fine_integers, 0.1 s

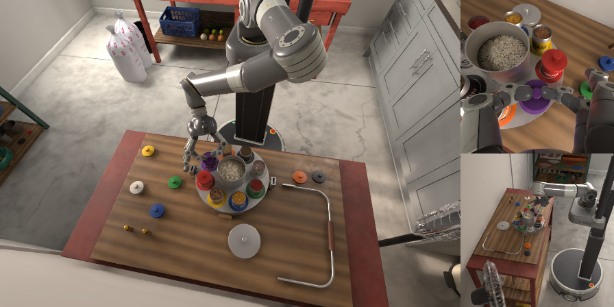R 522 -59 106, 60 35 -72, 54 -84 5, 11, tips 0 -20 153, 30 94 177, 0 15 157, -30 94 176. Base. Camera 872 148 834, -48 -16 -87, -29 96 -2
52158,-5868,10605,-26436,-8066,-10884,1142,0,-1958,15324,3034,9441,17656,0,1514,15663,-3034,9425,17621,0,0,0

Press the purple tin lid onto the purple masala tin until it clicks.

51974,-5908,10697,-26453,-8285,-10989,1209,0,-1858,15324,3034,9351,17652,0,1514,15763,-3034,9382,17692,4,0,-4
